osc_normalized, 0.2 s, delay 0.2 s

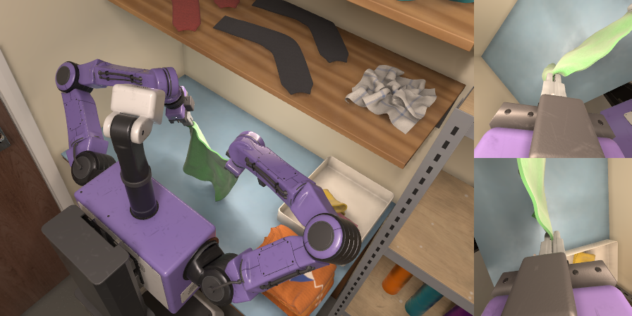R 379 -27 232, 30 34 -89, 95 -1 31, 5. L 368 171 305, 36 1 -93, -73 -62 -29, 4. Base. Camera -241 -493 1189, 51 39 -76, 64 -77 4

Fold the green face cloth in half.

[0.013, -0.024, 0.071, -0.100, -0.032, -0.044, 1.00, 0.029, 0.005, -0.027, 0.081, -0.033, -0.200, 0.87, 0.000, 0.000, 0.000]
